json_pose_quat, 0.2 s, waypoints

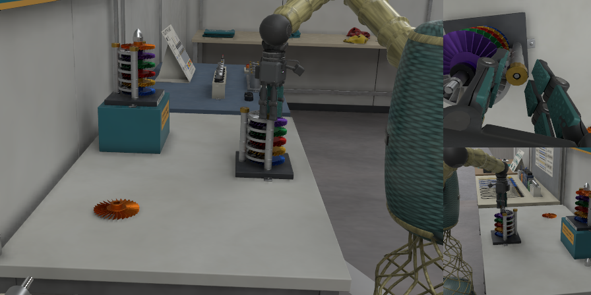R 506 -180 196, 0 0 -100, 23 97 0, 35. Base. Camera 365 1388 579, 17 -94 -30, -98 -19 3
{"arm": {"position": [0.506, -0.180, 0.196], "rotation": [0.001, -0.115, -0.993, 0.002], "gripper": 0.035}, "base": [0.000, 0.000, 0.000]}

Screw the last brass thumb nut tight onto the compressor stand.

{"arm": {"position": [0.506, -0.179, 0.195], "rotation": [0.000, 0.114, -0.993, 0.002]}}
